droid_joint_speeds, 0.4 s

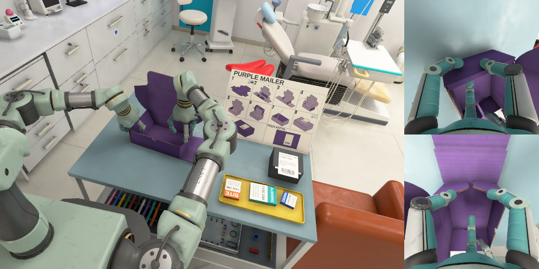R joints 98 16 -99 56 -115 109 43, 629 -135 84, -1 -1 -100, -78 62 1, 65, tips 0 -41 146, 36 20 147, -35 20 146. L joints 93 23 -95 86 -133 85 56, 644 80 60, 43 -8 -90, 88 25 40, 37, tips 0 27 147, 23 -13 146, -20 -17 146. Torso joints 329. Base. Camera -115 -286 809, 72 7 -69, 18 -98 9

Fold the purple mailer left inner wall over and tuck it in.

[0.00, 0.00, 0.00, 0.00, 0.00, 0.00, 0.00, 0.49, 0.000, 0.000, 0.000, 0.000, 0.000, 0.000, 0.000, 0.000, 0.000, -0.02, -0.01, 0.00, -0.04, -0.05, -0.05, 0.02, 0.75, 0.000, -0.004, 0.000, 0.000, 0.000, 0.000, -0.009, 0.009, 0.001, 0.000, 0.000, 0.000, 0.000]
